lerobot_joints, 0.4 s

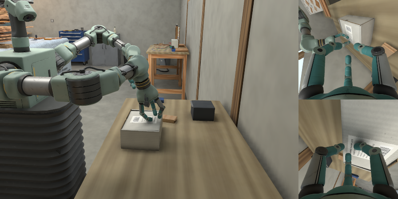R joints 93 20 -87 90 -127 91 71, 590 -14 108, 30 21 -93, -86 47 -18, 26, tips 0 -20 146, 19 14 147, -17 10 147. L joints 133 58 -145 109 -17 45 92, 477 186 199, 17 -85 -50, -29 44 -85, 36, tips 0 25 146, 23 -13 146, -23 -13 146. Torso joints 265. Base. Camera 637 -989 503, -7 95 -31, 100 8 1
{"right_j1.pos": 93.0, "right_j2.pos": 20.2, "right_j3.pos": -87.3, "right_j4.pos": 90.1, "right_j5.pos": -126.8, "right_j6.pos": 90.7, "right_j7.pos": 71.1, "right_grip.pos": 18, "right_thumb_x.pos": 0.0, "right_thumb_y.pos": -19.6, "right_thumb_z.pos": 146.4, "right_index_x.pos": 19.2, "right_index_y.pos": 13.8, "right_index_z.pos": 147.3, "right_middle_x.pos": -17.1, "right_middle_y.pos": 10.0, "right_middle_z.pos": 146.5, "left_j1.pos": 133.3, "left_j2.pos": 57.9, "left_j3.pos": -145.4, "left_j4.pos": 108.5, "left_j5.pos": -17.0, "left_j6.pos": 44.9, "left_j7.pos": 92.3, "left_grip.pos": 25, "left_thumb_x.pos": 0.0, "left_thumb_y.pos": 25.0, "left_thumb_z.pos": 146.2, "left_index_x.pos": 23.2, "left_index_y.pos": -13.3, "left_index_z.pos": 146.5, "left_middle_x.pos": -22.6, "left_middle_y.pos": -13.0, "left_middle_z.pos": 146.3, "t1.pos": 264.6, "forward.pos": 0.0, "left.pos": 0.0, "turn_left.pos": 0.0}

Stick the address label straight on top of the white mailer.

{"right_j1.pos": 92.4, "right_j2.pos": 20.1, "right_j3.pos": -87.5, "right_j4.pos": 88.8, "right_j5.pos": -127.3, "right_j6.pos": 89.7, "right_j7.pos": 70.4, "right_grip.pos": 21, "right_thumb_x.pos": 0.0, "right_thumb_y.pos": -19.5, "right_thumb_z.pos": 146.7, "right_index_x.pos": 27.3, "right_index_y.pos": 8.5, "right_index_z.pos": 150.1, "right_middle_x.pos": -17.3, "right_middle_y.pos": 10.3, "right_middle_z.pos": 146.6, "left_j1.pos": 133.3, "left_j2.pos": 57.9, "left_j3.pos": -145.4, "left_j4.pos": 108.4, "left_j5.pos": -17.0, "left_j6.pos": 44.9, "left_j7.pos": 92.2, "left_grip.pos": 25, "left_thumb_x.pos": 0.0, "left_thumb_y.pos": 25.0, "left_thumb_z.pos": 146.1, "left_index_x.pos": 23.2, "left_index_y.pos": -12.8, "left_index_z.pos": 147.2, "left_middle_x.pos": -22.6, "left_middle_y.pos": -12.5, "left_middle_z.pos": 146.0, "t1.pos": 264.4, "forward.pos": 0.1, "left.pos": -0.1, "turn_left.pos": 0.0}
